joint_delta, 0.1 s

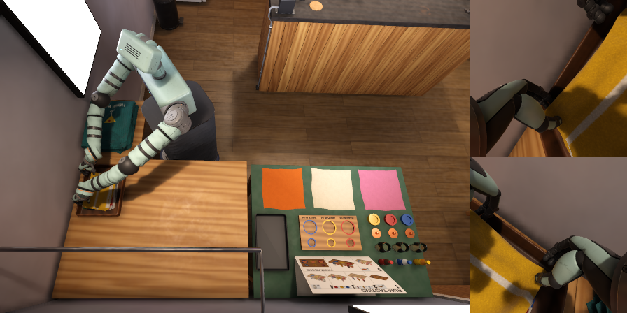R joints 75 2 -82 44 60 -75 131, 592 58 63, 9 23 -97, 85 -53 -5, 26, tips 12 20 105, 18 58 105, 3 59 105. L joints 77 27 -105 35 109 -29 -1, 678 198 54, 8 24 -97, -85 53 6, 25, tips 12 -21 104, 18 -58 105, 4 -58 105. Torso joints 315. Base. Camera 181 850 1495, -23 -29 -93, -84 53 4

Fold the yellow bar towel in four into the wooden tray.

R504504502499500497495501t500500500i500500500m500500500 L502497507492501504493501t500500500i500499500m500500500 B500500500
